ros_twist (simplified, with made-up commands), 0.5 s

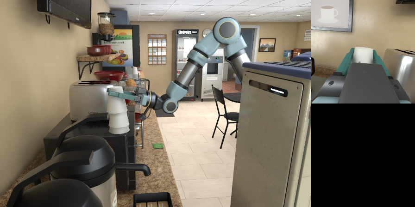R 780 -190 1335, 95 19 26, 20 -98 0, 54. Camera 681 650 1502, -8 -96 -25, -100 9 0

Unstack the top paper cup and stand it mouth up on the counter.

twist: {linear: {x: 0.000, y: 0.000, z: 0.005}, angular: {x: 0.00, y: 0.00, z: 0.00}}
gripper: {position: 0.054}
